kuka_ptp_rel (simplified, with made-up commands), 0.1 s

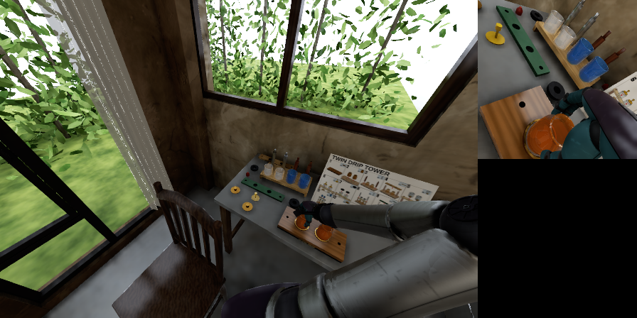R joints 85 35 48 128 35 -5 -75, 398 -223 844, 0 -1 -100, 98 -20 1, 49, tips 15 13 124, 24 77 126, 6 78 126, -10 43 56, -22 42 51. Torso joints 630. Base. Camera 26 140 1529, 78 -11 -62, -14 -99 0

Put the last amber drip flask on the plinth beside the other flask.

PTP_REL {A1 0.13, A2 -0.26, A3 0.06, A4 0.06, A5 0.04, A6 0.20, A7 0.05}
GRIP(53.7)
SET_thumb({thumb_x -0.5, thumb_y -2.5, thumb_z 0.0})
SET_index({index_x 0.2, index_y 2.2, index_z -0.5})
SET_middle({middle_x 0.0, middle_y 2.7, middle_z 0.0})
